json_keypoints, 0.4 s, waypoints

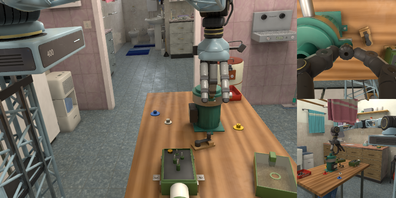R 639 110 189, 0 0 -100, -10 -99 0, 23, tips 0 -25 176, 30 126 155, 0 21 178, -30 126 155. Base. Camera 486 -658 488, -8 92 -39, 100 6 -7
{"arm": {"points": [638.8, 109.6, 309.4, 641.2, 130.8, 189.4, 636.8, 88.3, 189.4], "thumb": [0.0, -24.5, 176.0], "index": [30.3, 126.5, 155.0], "middle": [0.0, 21.5, 177.8], "ring": [-30.3, 126.5, 155.2]}, "base": [0.0, 0.0, 0.000]}

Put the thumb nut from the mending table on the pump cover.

{"arm": {"points": [639.4, 109.4, 309.1, 641.2, 132.4, 189.1, 637.0, 87.0, 189.0], "thumb": [0.0, -26.5, 176.6], "middle": [0.0, 23.4, 178.7]}}
